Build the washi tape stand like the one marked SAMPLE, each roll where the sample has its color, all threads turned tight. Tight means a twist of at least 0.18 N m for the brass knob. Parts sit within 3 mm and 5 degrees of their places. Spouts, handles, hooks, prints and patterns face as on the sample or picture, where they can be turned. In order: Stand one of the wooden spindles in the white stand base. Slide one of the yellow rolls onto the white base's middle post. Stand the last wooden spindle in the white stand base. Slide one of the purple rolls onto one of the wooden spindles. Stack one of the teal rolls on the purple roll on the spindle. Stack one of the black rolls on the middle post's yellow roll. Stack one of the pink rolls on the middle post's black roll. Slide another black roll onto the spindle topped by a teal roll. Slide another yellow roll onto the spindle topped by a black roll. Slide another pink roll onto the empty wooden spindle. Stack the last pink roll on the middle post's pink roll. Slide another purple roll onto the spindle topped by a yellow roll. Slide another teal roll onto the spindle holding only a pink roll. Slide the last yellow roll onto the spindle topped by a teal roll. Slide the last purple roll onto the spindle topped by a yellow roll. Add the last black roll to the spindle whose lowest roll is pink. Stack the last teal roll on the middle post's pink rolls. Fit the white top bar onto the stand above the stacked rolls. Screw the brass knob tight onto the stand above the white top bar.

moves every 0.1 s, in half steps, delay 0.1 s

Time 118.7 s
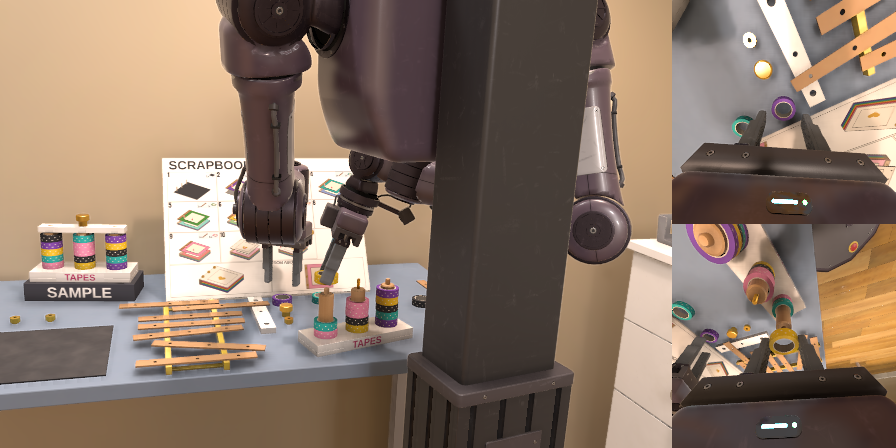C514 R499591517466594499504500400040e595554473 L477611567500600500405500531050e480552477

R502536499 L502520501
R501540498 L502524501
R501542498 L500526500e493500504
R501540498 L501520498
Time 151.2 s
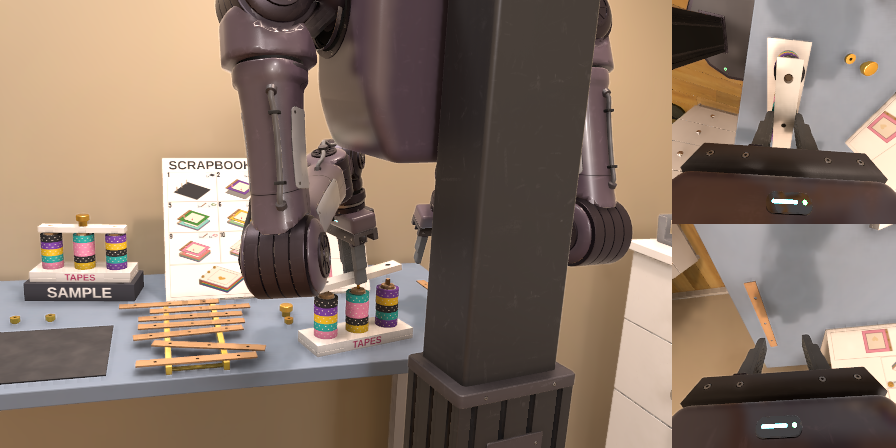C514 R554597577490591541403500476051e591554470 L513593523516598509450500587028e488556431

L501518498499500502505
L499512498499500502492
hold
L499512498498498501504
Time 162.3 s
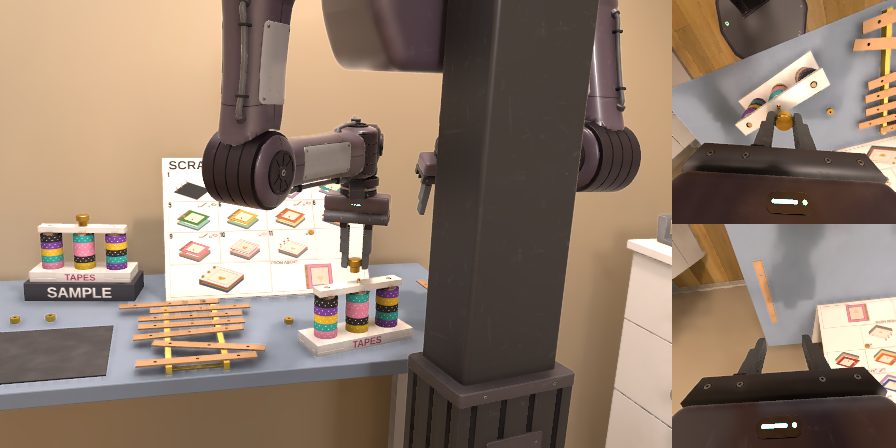C514 R554571577490591541403500476051e590528470 L513588525500600501401500514025e476532444

L503502497
hold
hold
hold
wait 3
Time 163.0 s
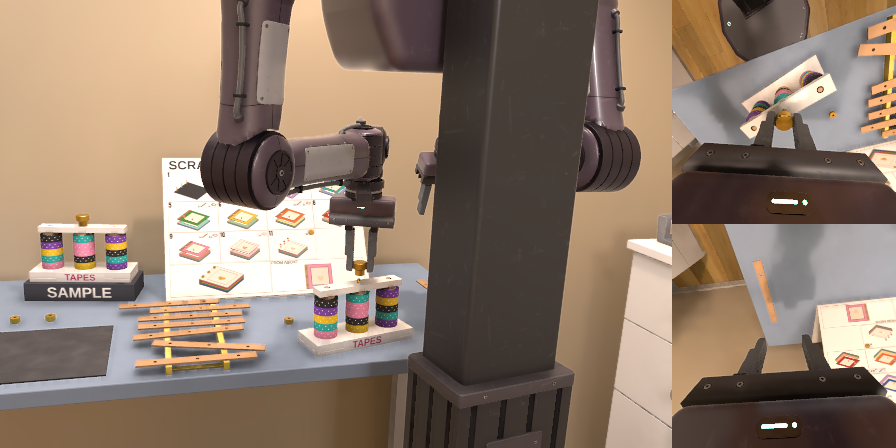C514 R554571577490591541403500476051e590528470 L514588524500600501401500514025e476532443

L499506496
L497510495
L499510498
L499508498
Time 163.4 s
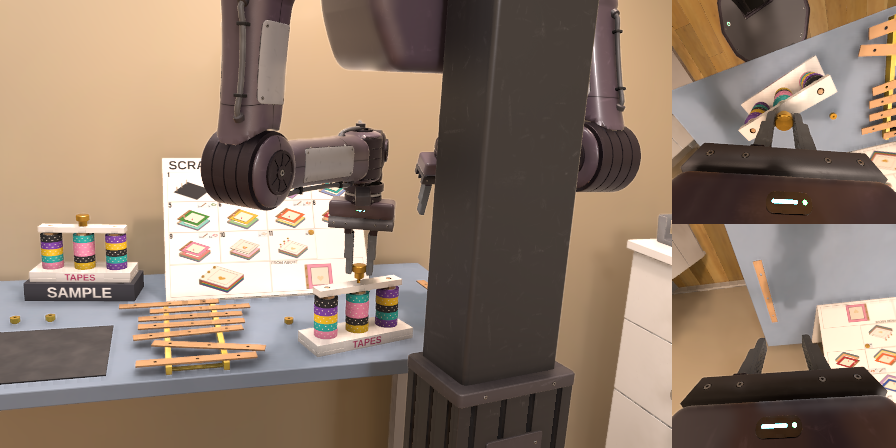C514 R554571577490591541403500476051e590528470 L514590524500600501401500514025e476532443

L499506498
L499504498
L501502498
hold
hold
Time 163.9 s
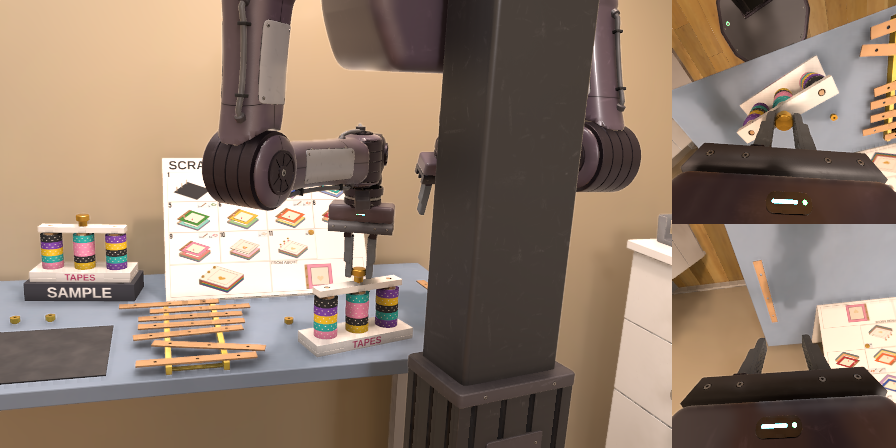C514 R554571577490591541403500476051e590528470 L514591524500600500401500514025e476532443

L501502498500542500490
L501504498500588500500
L501506498500602500500
L501508498500604500500
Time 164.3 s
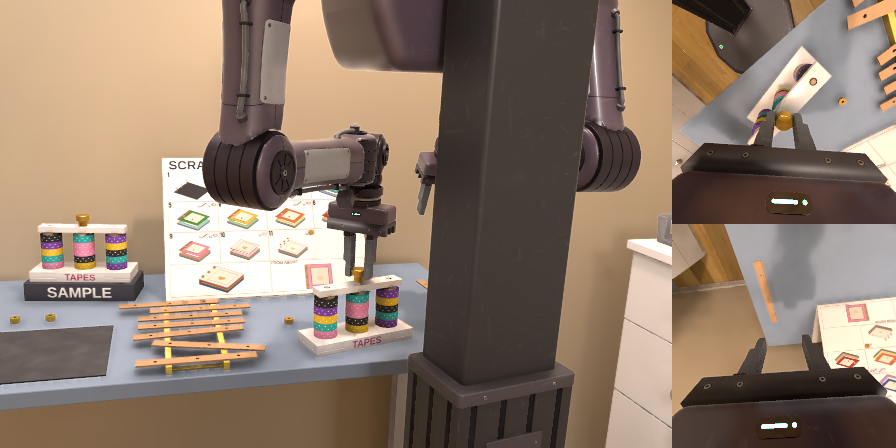C514 R554571577490591541403500476051e590528470 L514591524500600500415500553025e476532442

L501508498500606500500
L501508498500604500500
L501508498500604500500
L498508499502606501500
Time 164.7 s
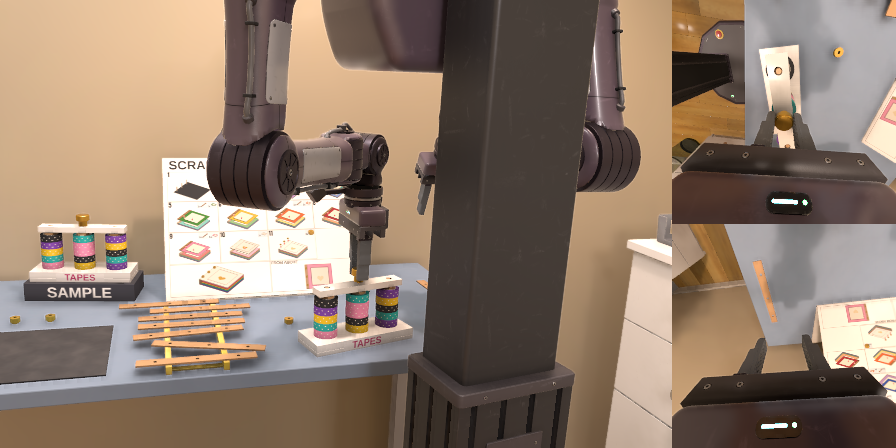C514 R554571577490591541403500476051e590528470 L514591524500600500478500597025e478532442

L498508499502606501500
L498508499501604502500
L498508499501604502500
L500508500500604500500
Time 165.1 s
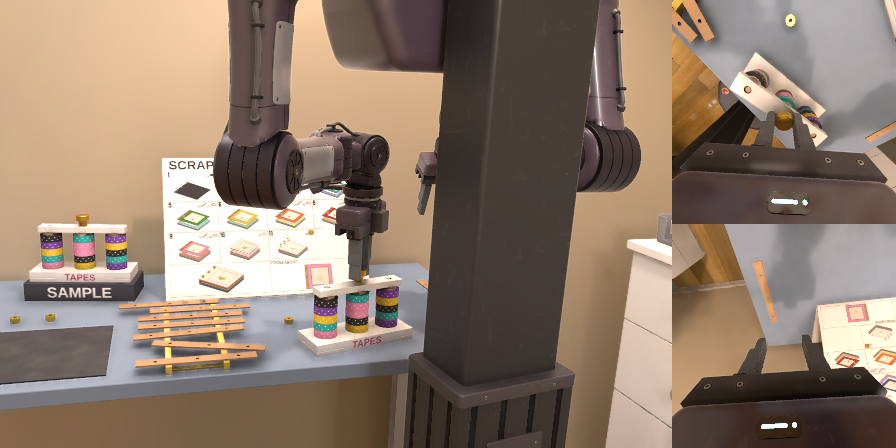C514 R554571577490591541403500476051e590528470 L514591524500600501554499584025e479532443

L500508500500604500500
L500508500500604500500
L498508499501606502500
L498508499501606502500e489500524
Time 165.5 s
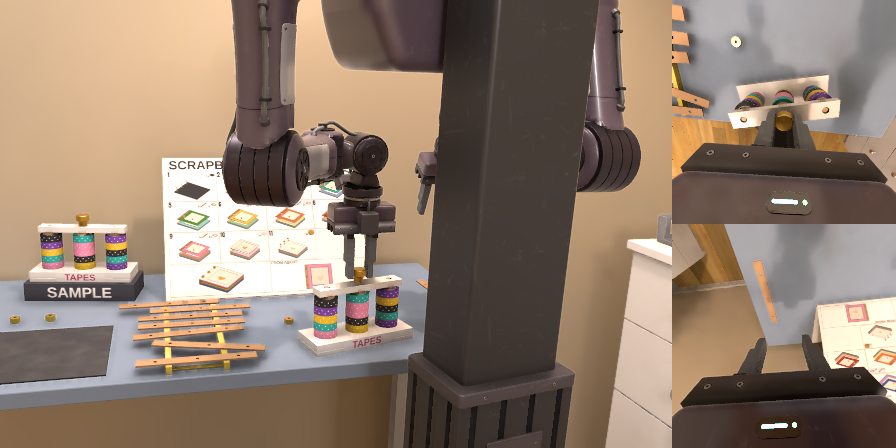C514 R554571577490591541403500476051e590528470 L514591524501600500598499521025e481532447

L498508499499604502500e491500523
L498508499499604502500e491500516
L500508500500604500500e488500511
L500508500500604500500e487500511
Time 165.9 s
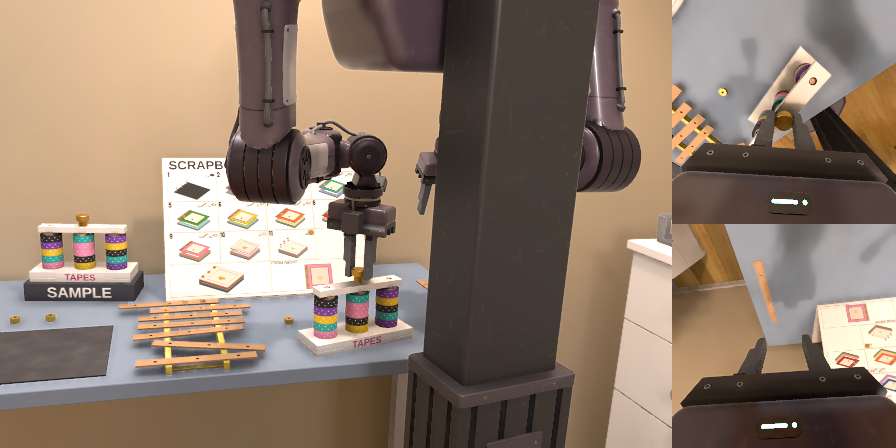C514 R554571577490591541403500476051e590528470 L514591524500600500583500444025e481532451

L500506500500604500500e487500515
L500504500499598502510e492500514
L500502500501562502500
hold
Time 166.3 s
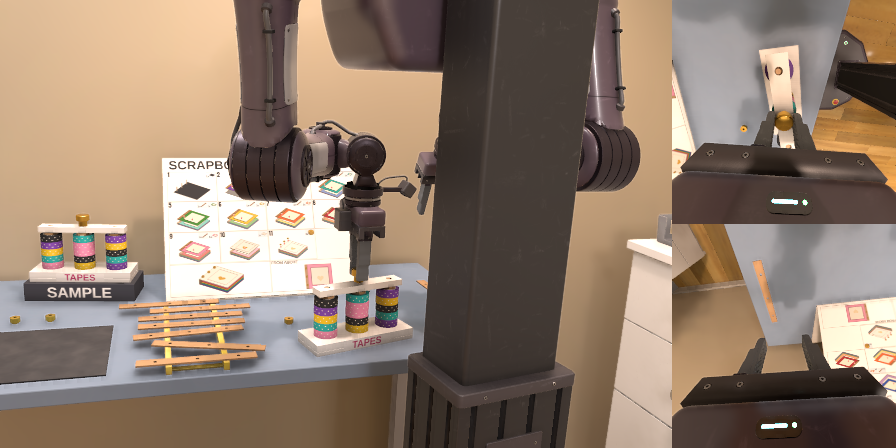C514 R554571577490591541403500476051e590528470 L514591524500600500526500403025e482532453

hold
hold
L498500499
hold
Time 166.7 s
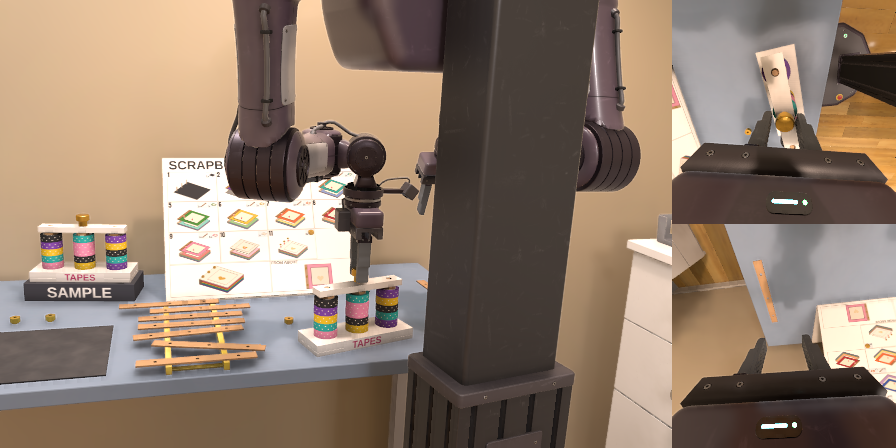C514 R554571577490591541403500476051e590528470 L514592524500600500522500402034e480532454

hold
hold
hold
hold
L499498498501456498500
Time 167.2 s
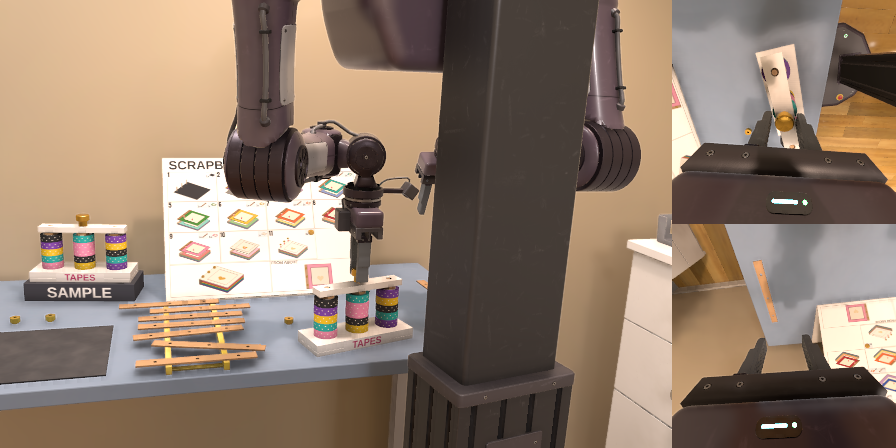C514 R554571577490591541403500476051e590528470 L514592524500600501522501402034e480532453

L499496498501412498500
L499496496500396500500
L501498496500396500500
L501500498501396498500
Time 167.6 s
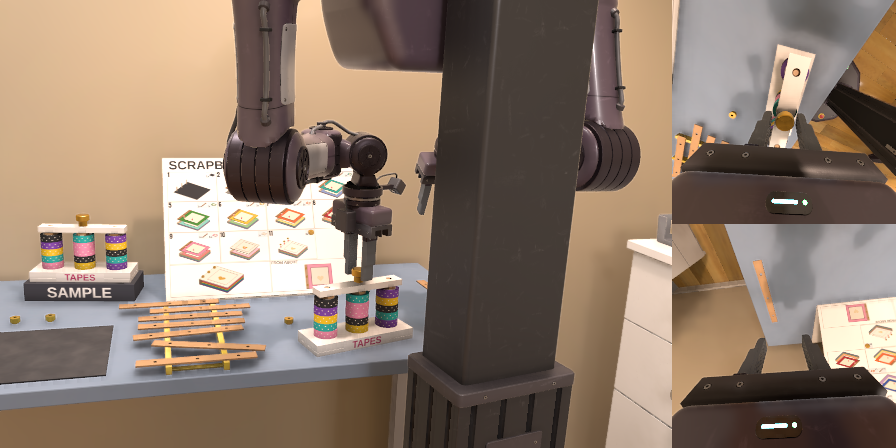C514 R554571577490591541403500476051e590528470 L514591524500600500569500427035e481532449

L498500499501396498500
L499500498500398500500
L501498498500398500500
L501498498500396500500
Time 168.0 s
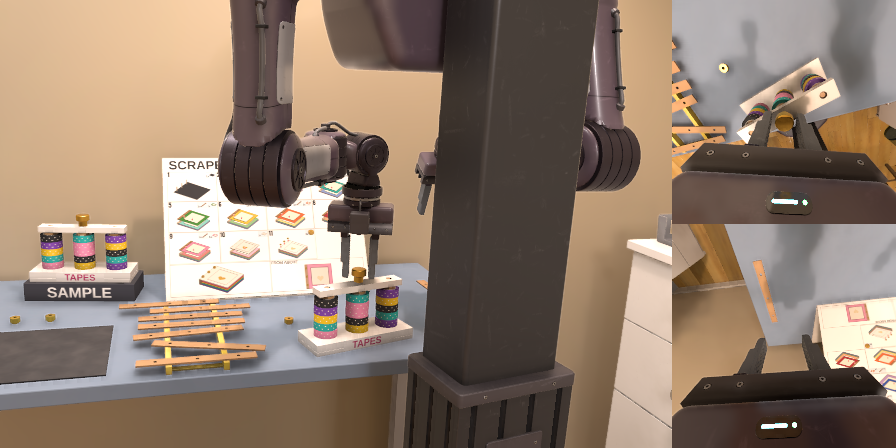C514 R554571577490591541403500476051e590528470 L514591524500600500600500499034e480532445

L501500496502396501500
L501500498502396501500
L499498498501396498500
L501498498501398498500
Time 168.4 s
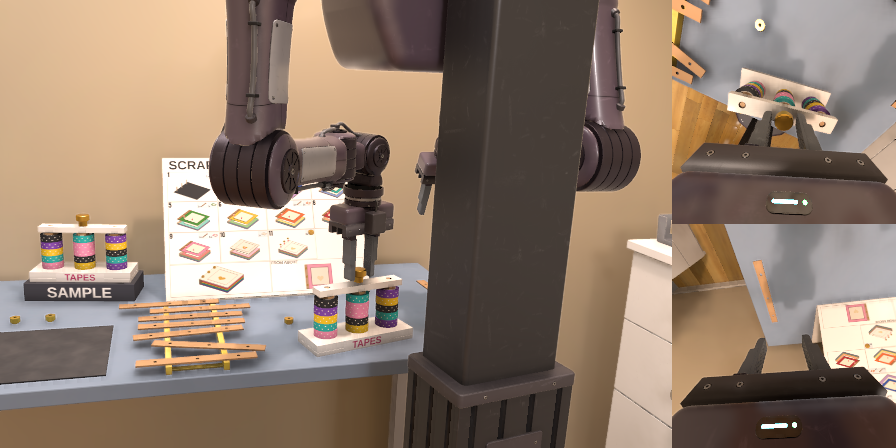C514 R554571577490591541403500476051e590528470 L514591524500600500570500572035e478532442

L501500498500398500500
L500500500500396500500
L499498498500396500500
L499498498500396500500
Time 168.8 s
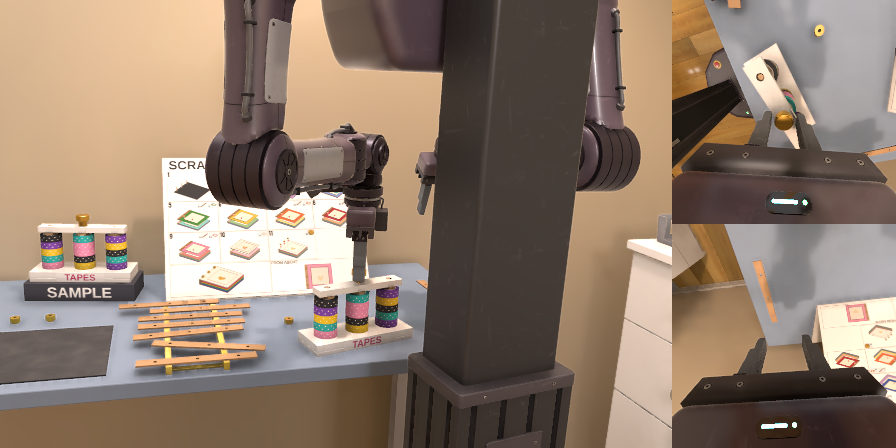C514 R554571577490591541403500476051e590528470 L514591524500600500497500600035e477532442

L499500498500396500500
L501500498500398500500
L501498498500398500500
L501498498500396500500
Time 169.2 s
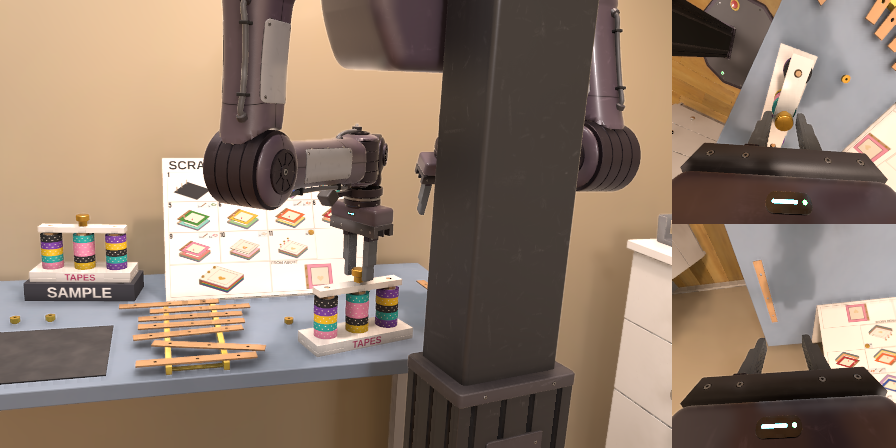C514 R554571577490591541403500476051e590528470 L514591524500600500426500567034e477532442

L501500498501396498500e507502519
L501500498501398498500
L501500498500396500500
L499500498500396500500
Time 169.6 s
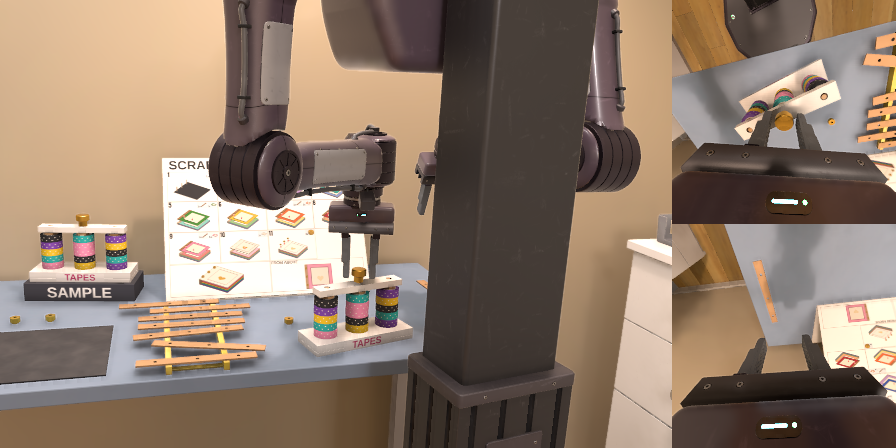C514 R554571577490591541403500476051e590528470 L514591524501600501400501494034e478532445

L499498498500396500500
L501498498498396499500
L501500498498396499500
L499500498500396500500e505500505
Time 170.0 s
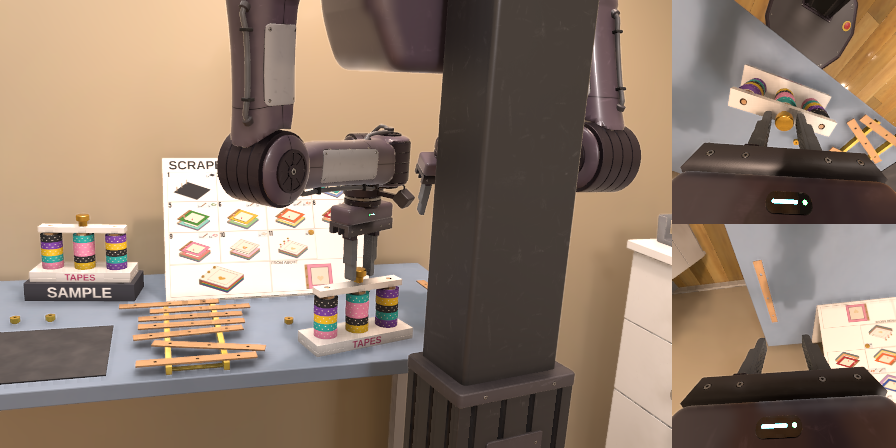C514 R554571577490591541403500476051e590528470 L514591524500600500436500424034e480532450

L499498498500398500500e500500494
L497498495501398498500e501500498
L501498498501396498500e502500499
L501500498500396500500e502500501
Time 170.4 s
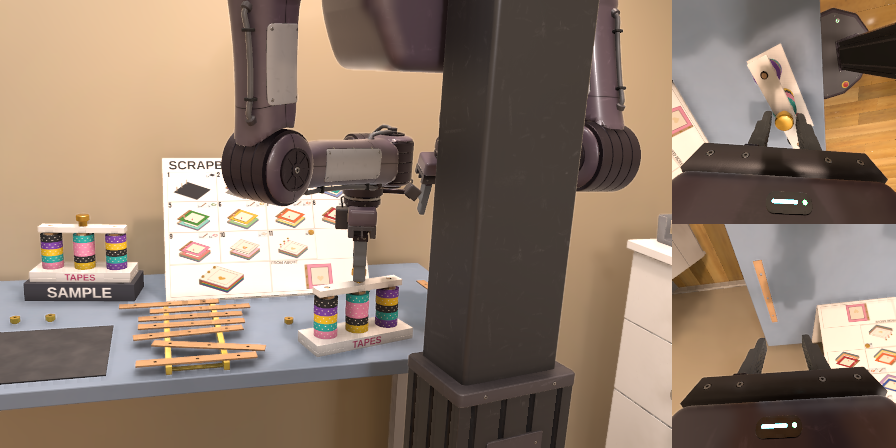C514 R554571577490591541403500476051e590528470 L514591524500600500510500400035e481532451

L499500498500402500500e500500500
L501498498500440500500
L501498498500480500500
hold
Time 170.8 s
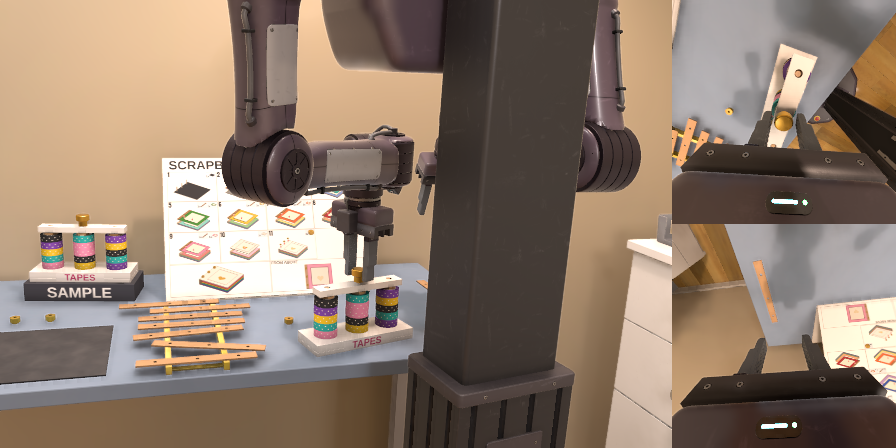C514 R554572577490591541403500476051e590528470 L514591524500600500568500427034e481532451

L499500498500500500481
hold
hold
hold
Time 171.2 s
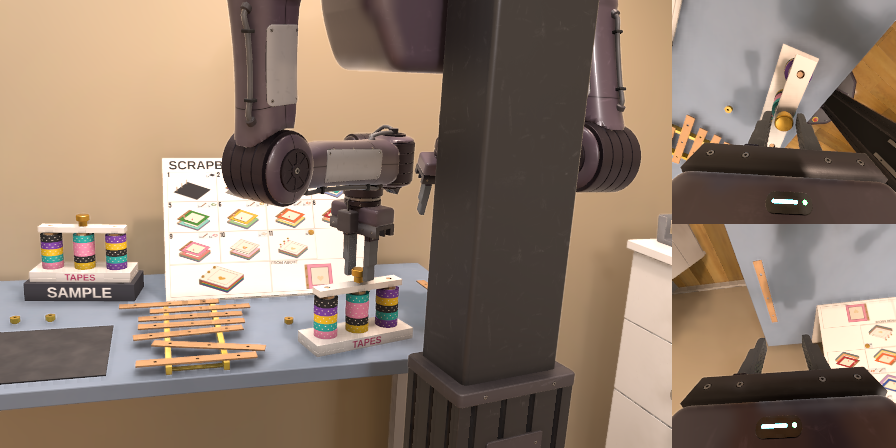C514 R554571577490591541403500476051e590528470 L514591524500600500570500428029e481532451

hold
hold
L501500498500546500500
L501502498500590500500
L499504498502604501500
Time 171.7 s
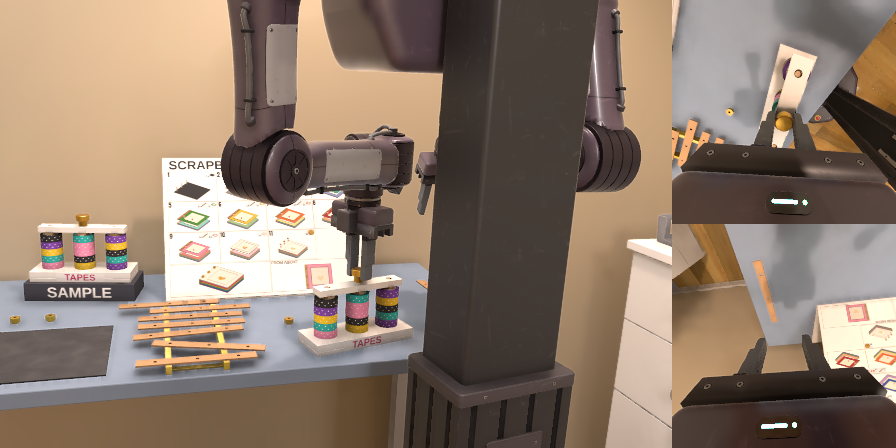C514 R554571577490591541403500476051e590528470 L514591524500600500559500419025e480532451

L499506498502604501500
L499506498500604500500
L499506498499606502500
L499506498501606502500
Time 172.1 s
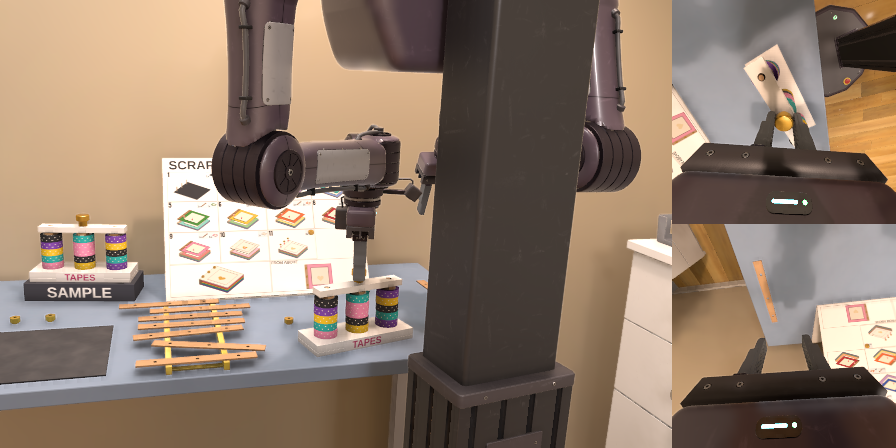C514 R554571577490591541403500476051e590528470 L514591524501600500483500401025e478532446

L499506498502604501500
L498506499500604500500
L498506499500606500500
L498506499502606501500
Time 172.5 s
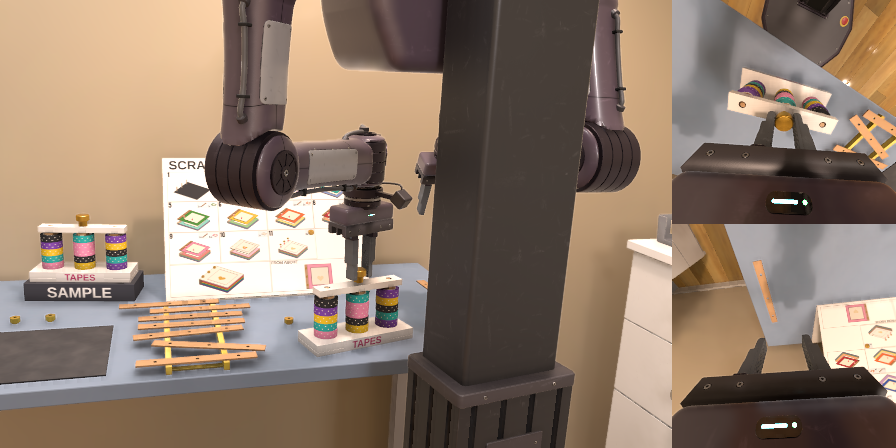C514 R554571577490591541403500476051e590528470 L514592524500600500417500443025e477532443

L500506500501604502500
L500506500501604502500
L500506500500606500500
L500506500500606500500
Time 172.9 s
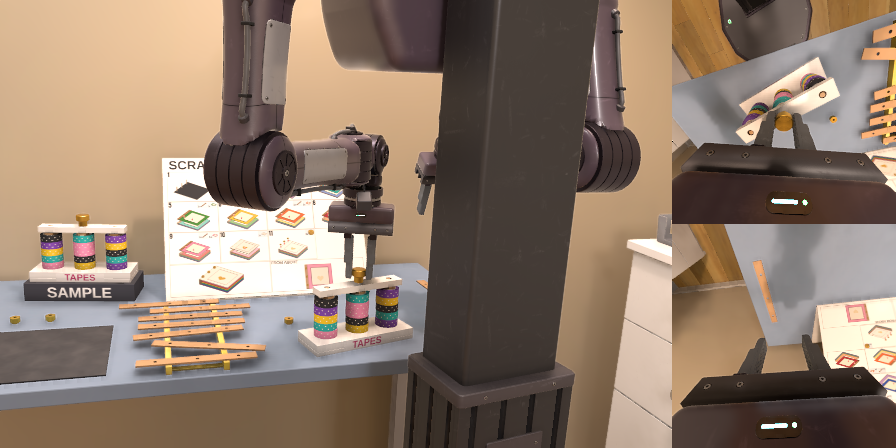C514 R554571577490591541403500476051e590528470 L514592524500600500402500520025e477532442

L500506500502604501500
L500506500502604501500
L500506500502606501500
L500506500501606502500
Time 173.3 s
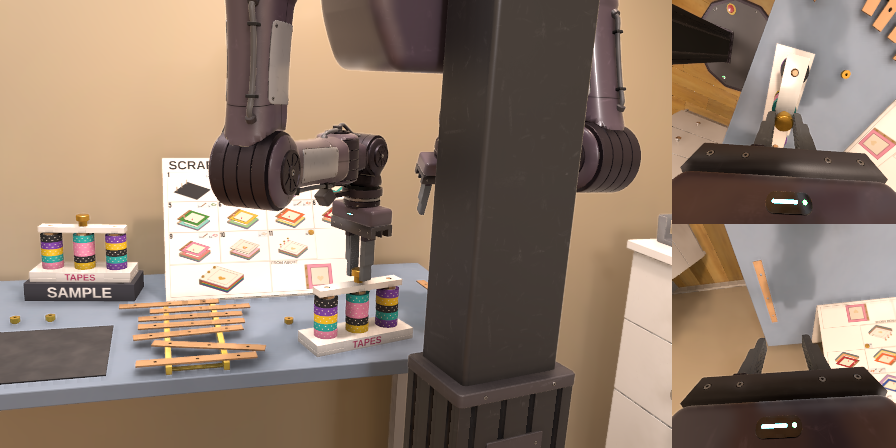C514 R554571577490591541403500476051e590528470 L514592524501600500447500585025e478532442

L500506500501604502500
L501506498502604501500
L501506498500606500500
L501506498500606500500
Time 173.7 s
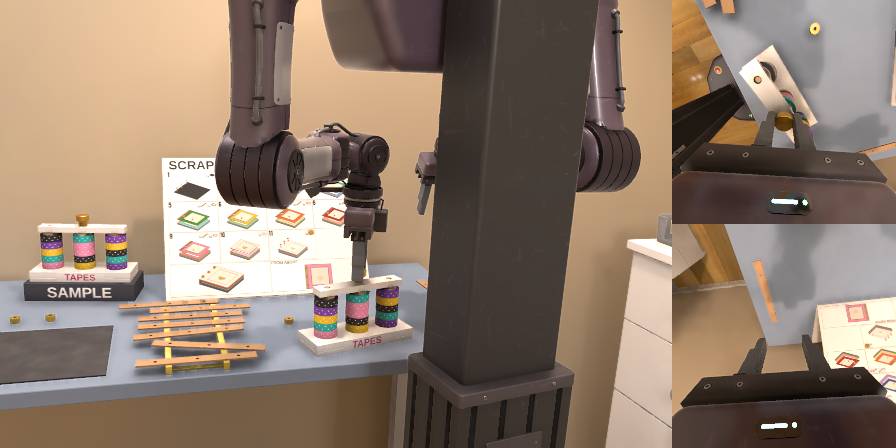C514 R554571577490591541403500476051e590528470 L514592524500600500524500597025e479532445

L501506498500606500500
L501506498502606501500
L499506498502604501500
L499506498499604502500e494498515
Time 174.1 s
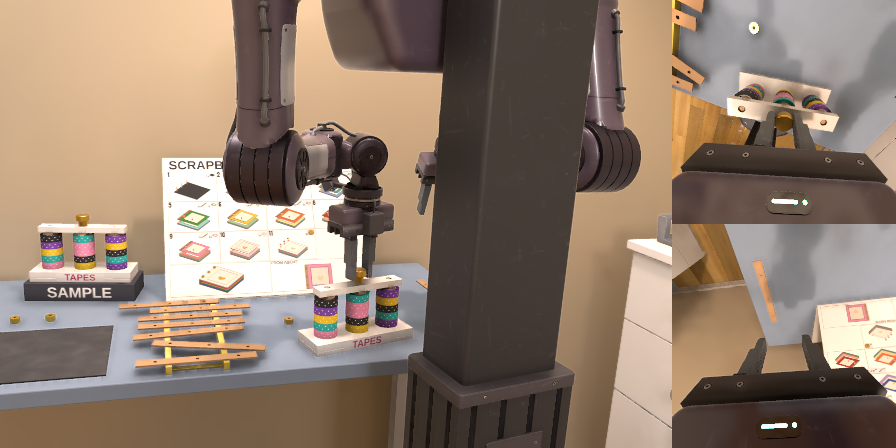C514 R554571577490591541403500476051e590528470 L514592524500600501587499549025e480532450

L499506498499606502500e495500503
L499506498499606502500e493500504
L499506498499604502500e493500504
L499506498499604502500e492498506
